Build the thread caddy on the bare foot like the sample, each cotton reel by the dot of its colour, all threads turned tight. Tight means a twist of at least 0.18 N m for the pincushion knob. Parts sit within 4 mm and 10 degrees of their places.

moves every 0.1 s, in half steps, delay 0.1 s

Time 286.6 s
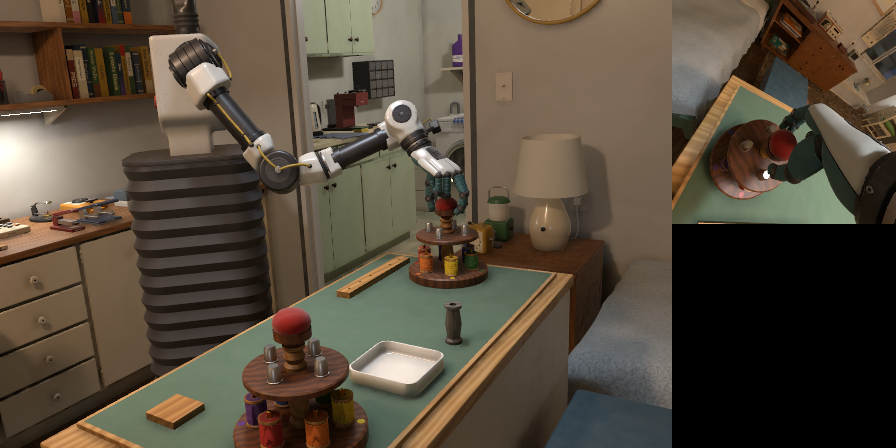C514 R556579585500600499583500444057t515511624i524583625m506583625r490541565l479540559e458559600

R496502495502382499500
R496504495502382499500
R498502492502384499500
R498502494502390501500
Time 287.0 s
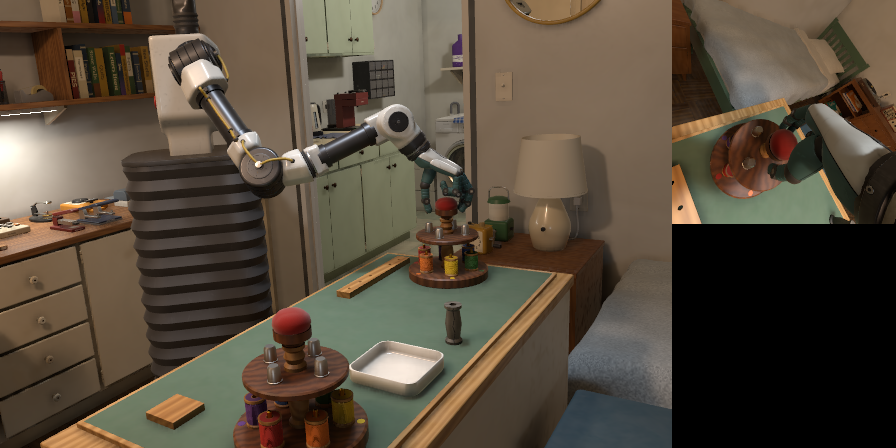C514 R556580585500600498598500519057t515511624i524583625m506583625r490540566l478539560e454553582

R498500494502394501500
R499502496502396501500
R498500494502400499500t500505500i500495500m500495500
R499500496502412499500
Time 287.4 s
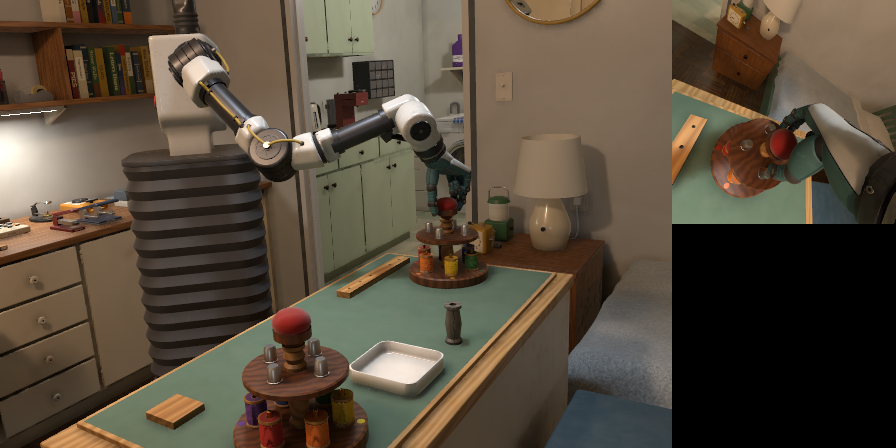C514 R556580584500600499563501577056t515511624i524582625m506582626r490540566l478539560e465542581

R497500497502426499500t500505500i500495500m500495500
R496502499501446502500t500504500i500495500m500495500
R496500499500462500500t500504500i500495500m500494500
R496500499500480500500t500504500i500499500m500499500
